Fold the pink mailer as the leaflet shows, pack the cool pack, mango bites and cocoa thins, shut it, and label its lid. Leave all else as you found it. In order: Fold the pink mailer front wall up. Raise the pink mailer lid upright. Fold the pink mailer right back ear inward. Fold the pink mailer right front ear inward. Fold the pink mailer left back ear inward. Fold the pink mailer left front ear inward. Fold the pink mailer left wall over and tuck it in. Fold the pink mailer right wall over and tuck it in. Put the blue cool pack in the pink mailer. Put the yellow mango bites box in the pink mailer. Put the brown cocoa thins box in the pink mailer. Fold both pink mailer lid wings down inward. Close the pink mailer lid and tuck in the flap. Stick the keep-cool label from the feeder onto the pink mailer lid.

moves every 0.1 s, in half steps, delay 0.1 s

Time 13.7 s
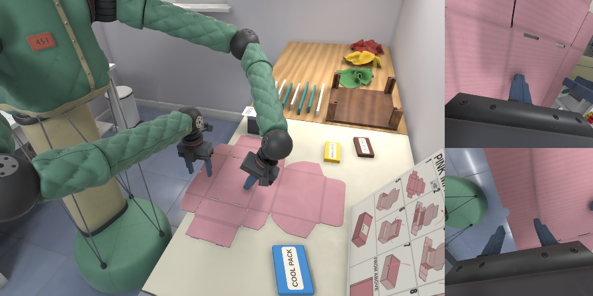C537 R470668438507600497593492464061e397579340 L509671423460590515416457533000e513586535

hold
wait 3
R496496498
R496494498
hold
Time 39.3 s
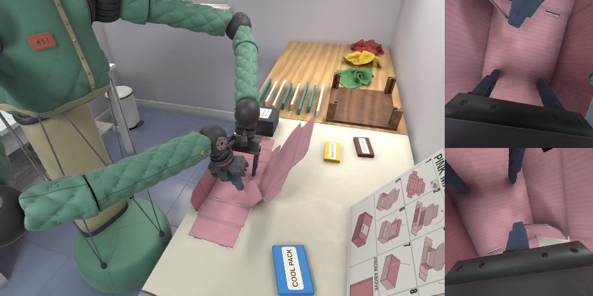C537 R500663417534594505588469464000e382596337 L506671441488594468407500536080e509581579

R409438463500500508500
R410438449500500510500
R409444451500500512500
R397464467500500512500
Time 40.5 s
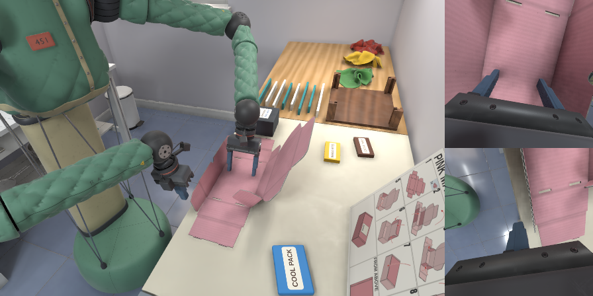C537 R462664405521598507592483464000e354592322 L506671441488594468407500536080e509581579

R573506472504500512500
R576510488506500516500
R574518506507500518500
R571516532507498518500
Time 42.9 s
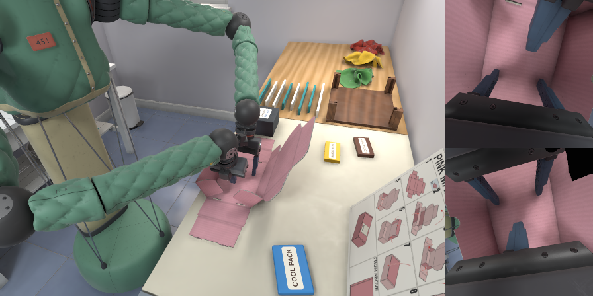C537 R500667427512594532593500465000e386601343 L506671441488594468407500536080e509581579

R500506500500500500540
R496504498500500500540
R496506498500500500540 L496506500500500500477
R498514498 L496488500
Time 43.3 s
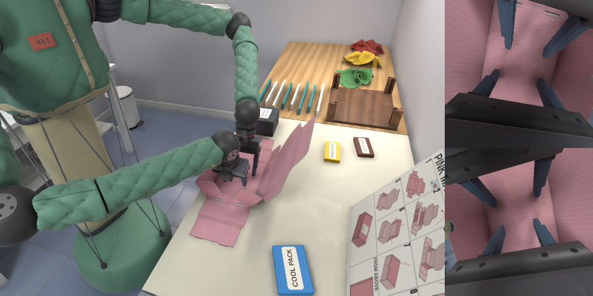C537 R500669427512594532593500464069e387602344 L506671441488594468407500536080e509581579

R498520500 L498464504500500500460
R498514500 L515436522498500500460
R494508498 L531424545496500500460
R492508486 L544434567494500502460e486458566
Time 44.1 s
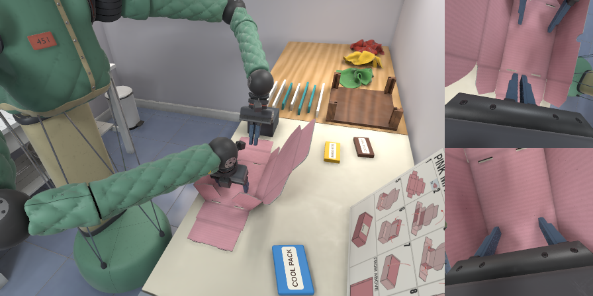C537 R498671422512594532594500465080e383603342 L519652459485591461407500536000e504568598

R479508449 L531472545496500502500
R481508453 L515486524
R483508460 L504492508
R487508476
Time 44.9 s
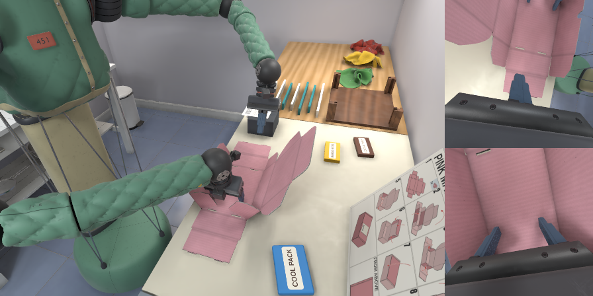C537 R494671411512594532594500465080e376601336 L525647468484590459407500536000e500563607

L544508483
L571516472500498500500
L587524464
L583536460500498500500e530532427
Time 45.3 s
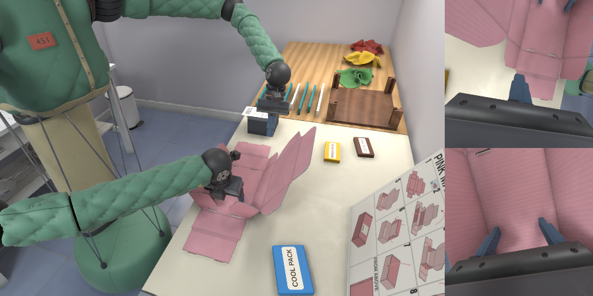C537 R494671411512594532594500465080e376601336 L536650463484590459406500535000e502566603

L559548460
L523560461500498498500
L487562470500498496500
L452540489498498494500
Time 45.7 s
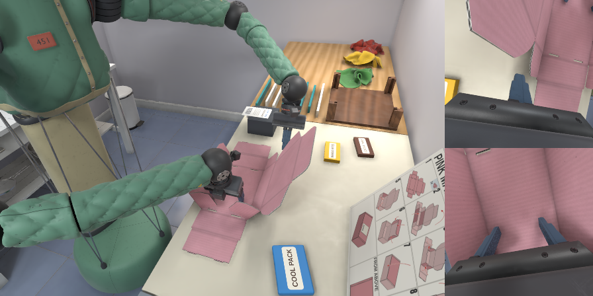C537 R494671411512594532594500465080e375601336 L546661455485590459406499534000e507572591

L432512510498498490500
L428498518493496482500
L434500512489494472500
R496508498500500500500 L442504504487492466500e485502528
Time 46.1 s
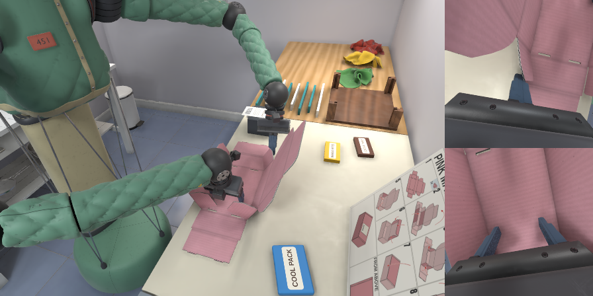C537 R494671411512594532594500465080e376601336 L534665457494589455405510531000e504573595

L444504496489492466500
L444504484493492470500
L441506472499494478500
L443506456510496486500
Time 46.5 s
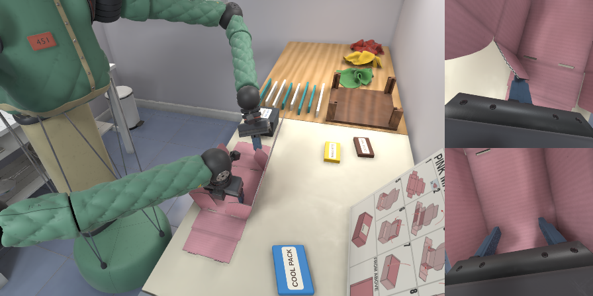C537 R494671411512594532594500465080e375602336 L522666455516585450409532525000e501575601

L446508442518498493500
L468508429522498497500
L488508424524496497500
L508502428522496497500e533520389
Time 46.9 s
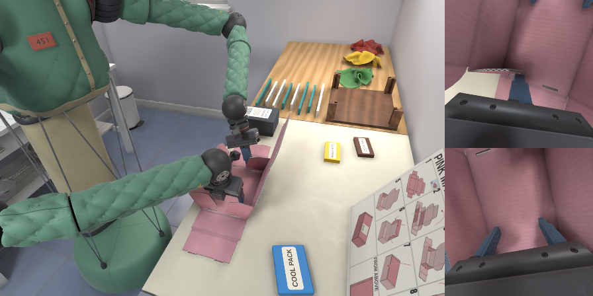C537 R494671411512594532594500465080e375602336 L514668443522590461410533527000e505583588

L520500437518498499500e527510401
L525496455514500500500
L515496476508500500500
L492488498504498498500
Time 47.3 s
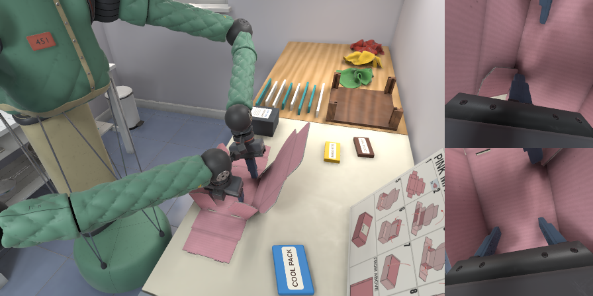C537 R494671411512594532594500465080e376601336 L518669432523594473409530529000e510585569

L464478515
L437466532500498500500
L423456546500494504500
L438454558498482508500e493482544
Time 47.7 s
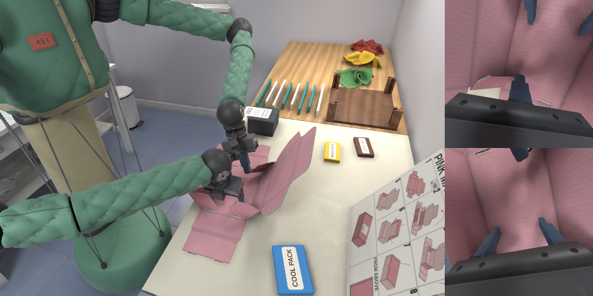C537 R494671411512594532594500465080e376601336 L510664436523594474409530528000e510585572

L460454561496470510500
L476456563496464512500
L480458565498464514500
L480460563498464514500
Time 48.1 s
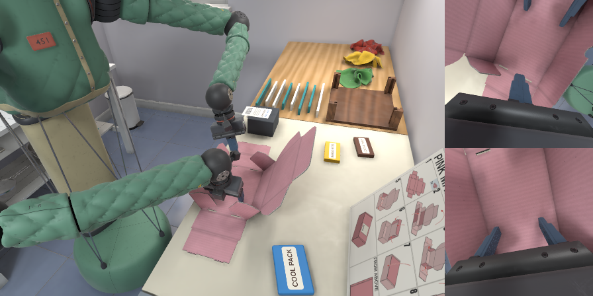C537 R494671411512594532594500465080e376602336 L502655450521595477403523505000e507580586

L474464561496464514500
L462476557496464514500
L448484558498464516500
L432494554498464516500
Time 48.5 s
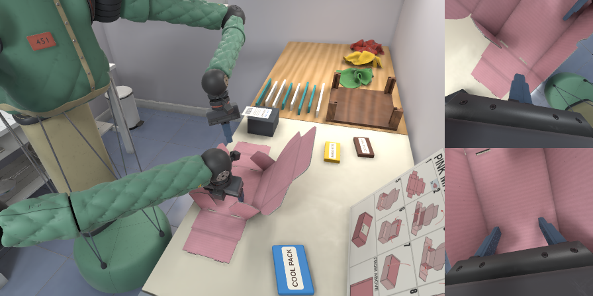C537 R494671411512594532594500465080e376601336 L496650461518596479403514482000e504577595

L423504550498464514500e483502535
L431520542498470512500e485506526
L445538534498478510500
L469560519498486506500
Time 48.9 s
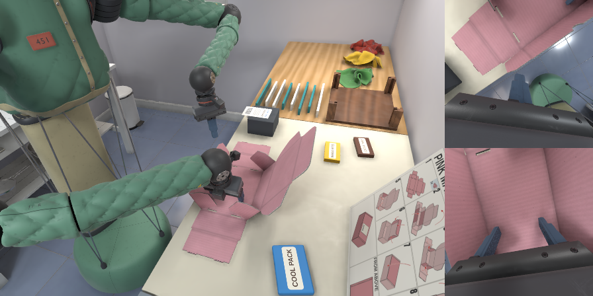C537 R494671411512594532594500465080e376602336 L482652471513597481408504460000e500577602

L496568504500492504500
L532552493500488504500
L562526484498478504500
L576510482498470510500
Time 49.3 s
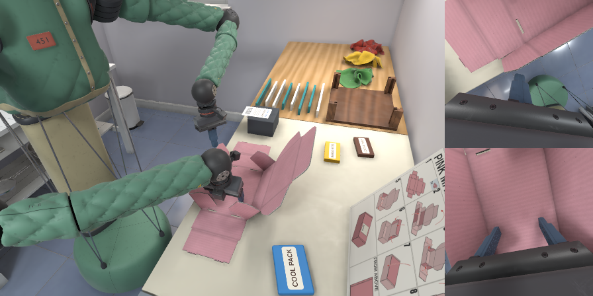C537 R494671411512594532594500465080e376602336 L484664472511598481413501451000e497582603

L575504478500468516500e515498476
L569502466503468520500
L559506454505468520500
L540508443505468520500
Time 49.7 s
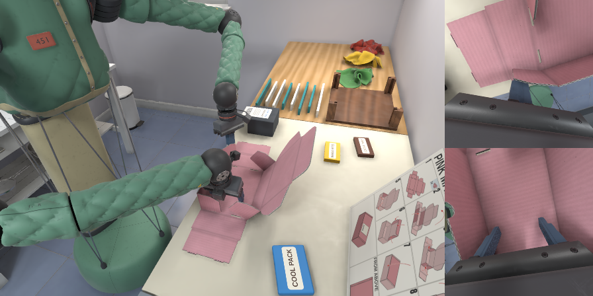C537 R494671411512594532594500465080e376602336 L499666466503599484426492433000e500582599

L526506435505468518500
L508506434507468518500
L492504434507466518500
L474504439509466518500
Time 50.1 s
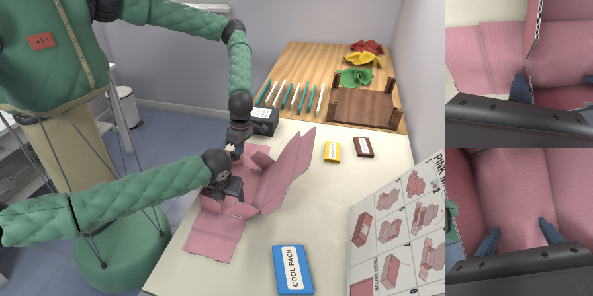C537 R494671411512594532594500465080e375601336 L504668453493599488445486418000e503588585

L458506445509468518500e508534432
L447504458508476516500e505528448
L441500472506482510500e501524460
L450498483
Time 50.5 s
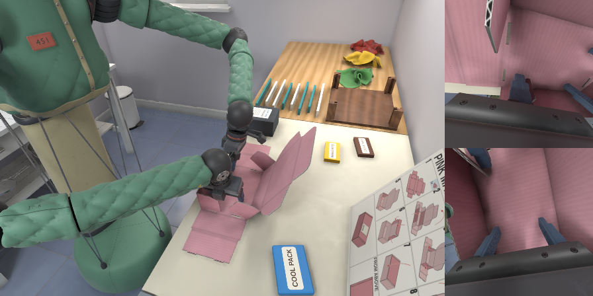C537 R494671411512594532594500465080e376601336 L494669442483598492467486407000e505596572

L464498491500498502500
L480498497
hold
hold
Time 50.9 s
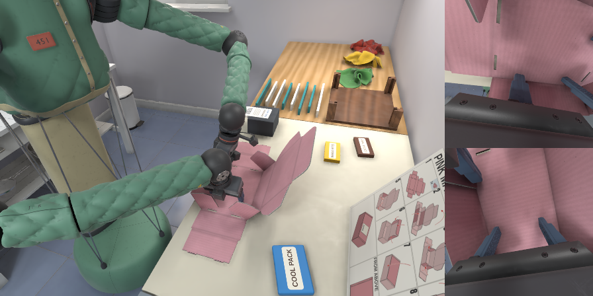C537 R494671411512594532594500465080e376601336 L490669441482598491468486406000e505597571

hold
hold
L514488490
L531476477500500498510
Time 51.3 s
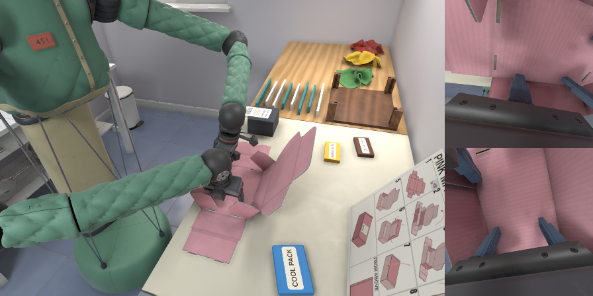C537 R494671411512594532594500465080e376601336 L490669441482598492467486407000e505597571

L549454477500498494509
L558434486500498490527
L553422519500498484500
L543422551497500480532e509448546
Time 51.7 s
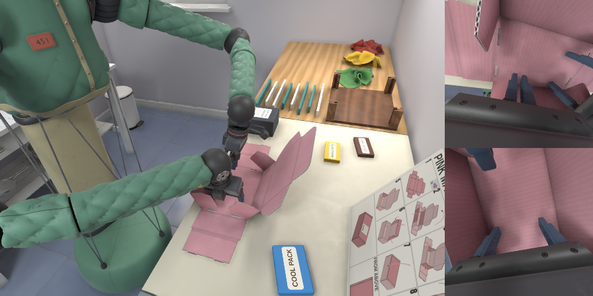C537 R494671411512594532594500465080e376601336 L501659438487599491468487406008e507594568

R494508492 L534448579500500484500e498452570
R492508484 L535476593502500490520e488462578
R489508476 L533502601e480470581
R487508472 L533514599502500498508e476474579
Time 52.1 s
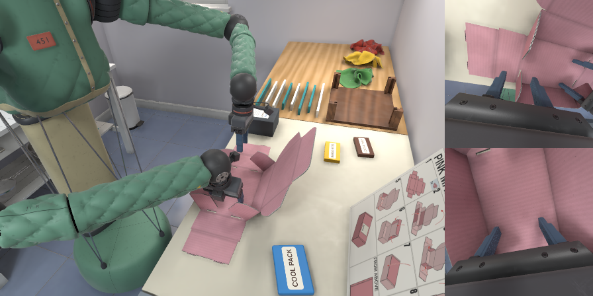C537 R493671409512594532594500465080e374601335 L510651457497600491467490406051e505582587

R487508470 L531526593e476476569
R487508474 L526536579504500500500
R489508482 L515552552
L505562524
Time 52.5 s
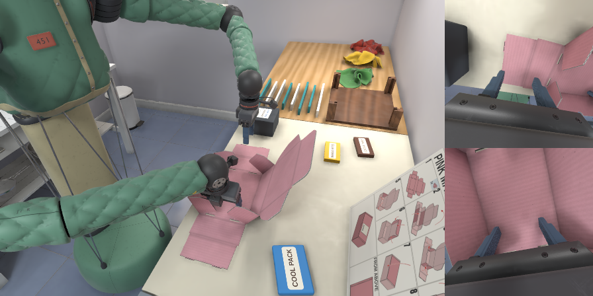C537 R492671405512594532594500465080e372601334 L515657472497600493467492406059e501578598

L500558506500500498500
L500540500
L498518500
L496504500
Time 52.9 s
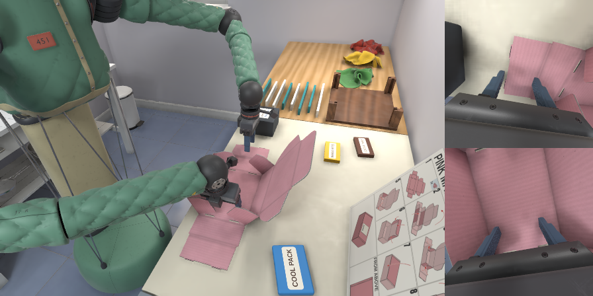C537 R492671404512594532594500465080e371601333 L516668474497600493467492406059e500581599

hold
hold
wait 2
R498512498 L498506498
R498516498 L498516496
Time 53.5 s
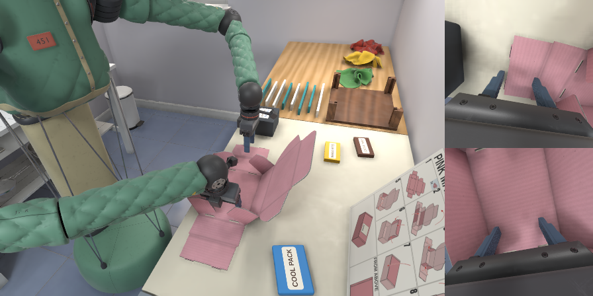C537 R492671404512594532594500465080e371601333 L516668474498600493467492406059e500581599

R498520498 L496524494500498500500
R496522498 L498522494
L496514490
L494508484
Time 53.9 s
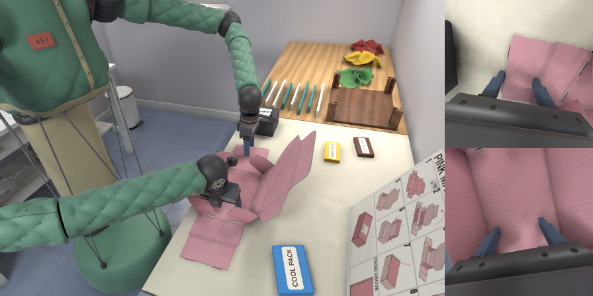C537 R492671404512594532594500465080e372601334 L515672473498600493468492406059e500583598

L491508478
L491506474
L491498478
R498524500 L491486480
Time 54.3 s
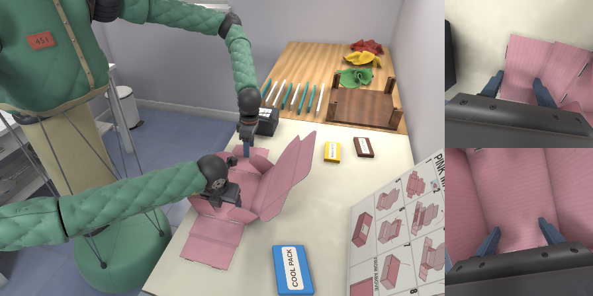C537 R492671404512594532594500465080e372601334 L515672472498600496468495405062e500585595

L491470480
L489454478
L487444470e512488486
L483446460
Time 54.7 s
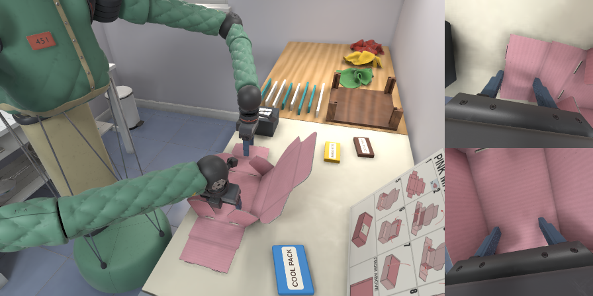C537 R492671403512594532594500465080e371600333 L514666470498600495468495406061e502583594

L478450447496502502497
L476462439
L472478431
L474494431
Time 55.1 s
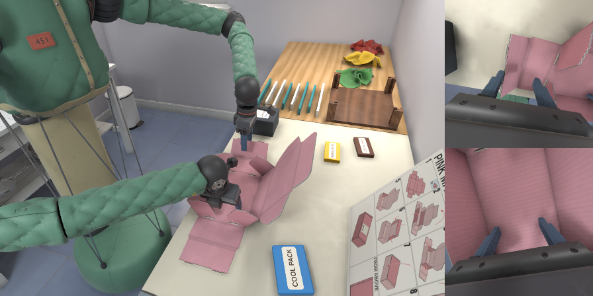C537 R492671403512594531594500465080e372600333 L512657462498600496467496406060e505583588

L476508439
L481514455494500502495
L492502486
L503482520494500500481
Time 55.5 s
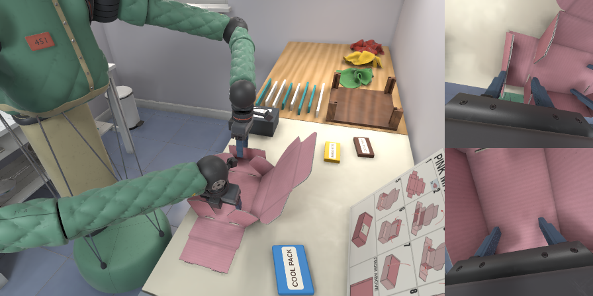C537 R492671403512594532594500465080e372601334 L508655450498600495467494406054e507587579

L516470556492500500500e490466558
L524468579490500498477
L531484591488500496500
R496522508 L529500591486500496486
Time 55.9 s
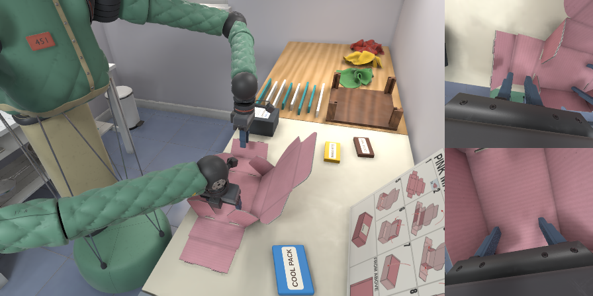C537 R492671403512594531594500465080e372600334 L511651462499599489467489406012e503579595

R496520508 L526506577488500496500
R496516508 L518504556492500498500
R496512508 L509500528496500498500
R496510506
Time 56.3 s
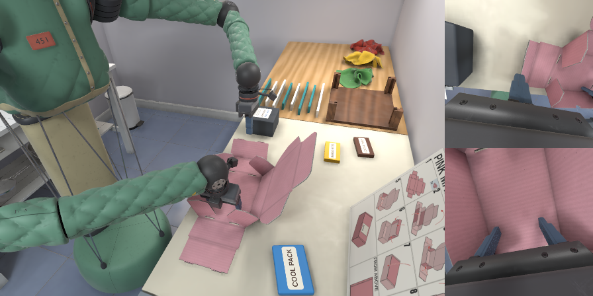C537 R492671403512594531594500465080e372600333 L516652475500598482467483407000e497574607

hold
hold
R494490500500500500500 L496498500
R494468494498500500511e508482494
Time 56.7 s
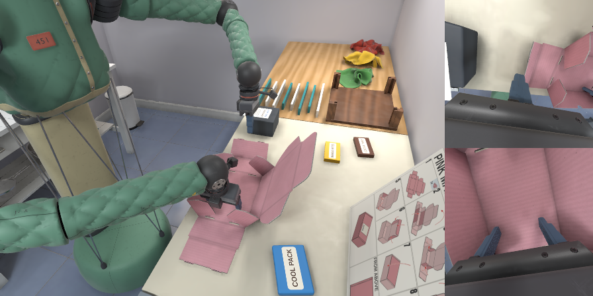C537 R492671403512594531594500465080e371600333 L517652476501598481467483407000e496573609

R496442486486500502500e524458489
R497426482474502507522e540442493
R500424486468502509500e552438501
R501426482466502509508
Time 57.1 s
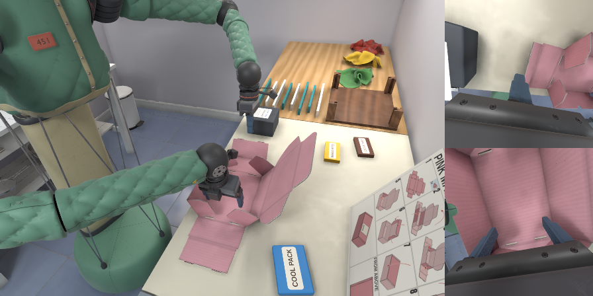C537 R491660401509598519593499464102e377589330 L517652477501598481467483407000e496573609

R497438464470500509500
R490448444474500509500
R486470440484500504500
R485488448
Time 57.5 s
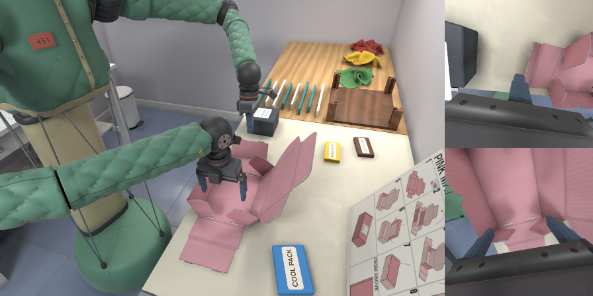C537 R491649394504600501593497464110e380580329 L517652477501598481467483407000e497573609

R487510468
R494520490
R498528500
R500526502500500500481
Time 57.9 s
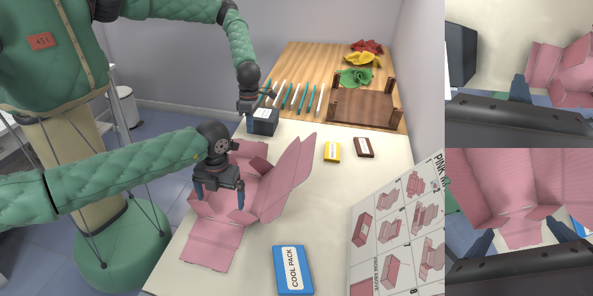C537 R489650387503600499593497464110e377580327 L516652476501598482467483407000e496573609

R498518504
R496514508500502500473 L498500500
R496512512 L500512500496500502500
R496512514500500500489 L502528502492500502500
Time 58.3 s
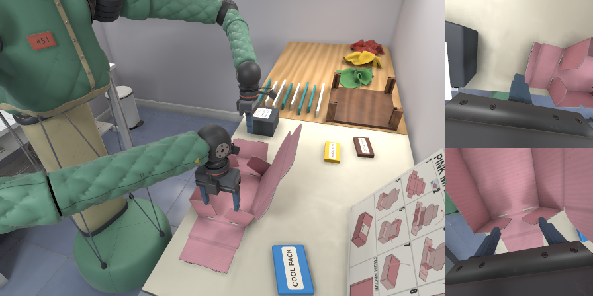C537 R490653388503600498593496464076e378581328 L517652477501598481467483407000e496573609

R496514516500500502500 L504542500488500502500
R496512516502500502491 L500550498488500502500
R494516516502502504500e518508513 L498552494488500502500
R494514514502502504500 L496550492490500500500e502522486
